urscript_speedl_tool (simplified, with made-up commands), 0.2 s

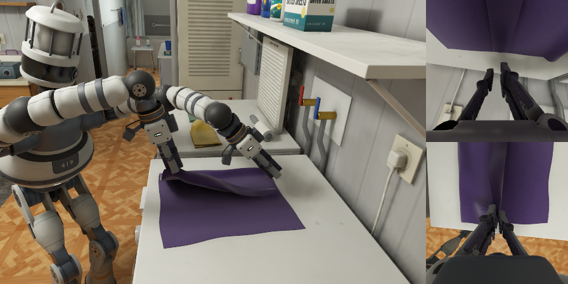R -93 409 687, 29 95 9, 20 4 -98, 5. L 187 449 735, 71 71 -2, -13 15 98, 14. Camera 1375, 1 44 90, 100 -3 0

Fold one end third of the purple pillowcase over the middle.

right: speedl(in_tool([0.021, -0.062, -0.087, 0.00, 0.05, 0.00]), a=5)
right: rq_move(255)
left: speedl(in_tool([0.000, 0.000, 0.000, 0.00, 0.00, 0.00]), a=5)
left: rq_move(226)
